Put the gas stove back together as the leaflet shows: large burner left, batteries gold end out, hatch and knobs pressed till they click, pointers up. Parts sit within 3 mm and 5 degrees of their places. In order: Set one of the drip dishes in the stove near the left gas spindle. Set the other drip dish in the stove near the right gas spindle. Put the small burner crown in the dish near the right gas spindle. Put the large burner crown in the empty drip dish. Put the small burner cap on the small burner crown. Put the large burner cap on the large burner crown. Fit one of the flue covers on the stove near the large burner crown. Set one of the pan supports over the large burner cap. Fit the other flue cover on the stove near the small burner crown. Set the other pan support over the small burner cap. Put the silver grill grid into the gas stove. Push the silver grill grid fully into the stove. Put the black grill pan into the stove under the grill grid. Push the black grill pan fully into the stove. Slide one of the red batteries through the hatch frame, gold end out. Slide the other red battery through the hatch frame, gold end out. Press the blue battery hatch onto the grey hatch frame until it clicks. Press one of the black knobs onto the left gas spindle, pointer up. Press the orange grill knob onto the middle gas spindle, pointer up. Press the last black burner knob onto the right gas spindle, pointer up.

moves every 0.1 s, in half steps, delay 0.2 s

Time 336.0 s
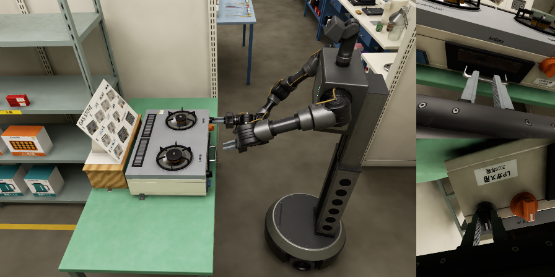C540 R497785626400501503497499400025e606756662 L513786565406533504504499600026e539717509

R499502504 L501496498
R511502503 L509482486501504498500
R525504502 L519466475503508495534
R539502499 L530452480
R547500499500498500534 L541448492
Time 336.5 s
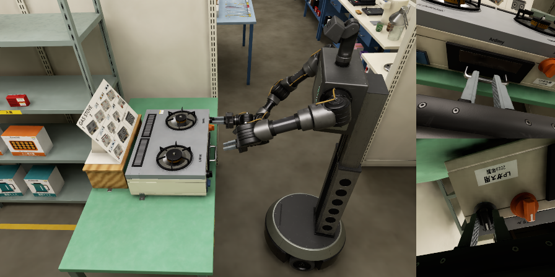C540 R498786627400501503497499400026e607756662 L513785564406534505505499600026e539716508

R557498498 L550456512499496502500
R566500500500500500500e533506527 L549472523497492505500
R572500499 L533488519
R572498499 L512496507
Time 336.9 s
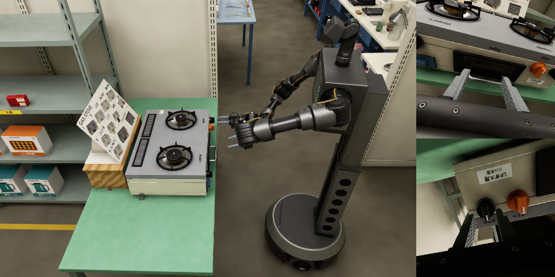C540 R507786627400502502498499400044e613758667 L521775562407535508507498600060e537712505

R573500495
R566498494
R541498498
hold
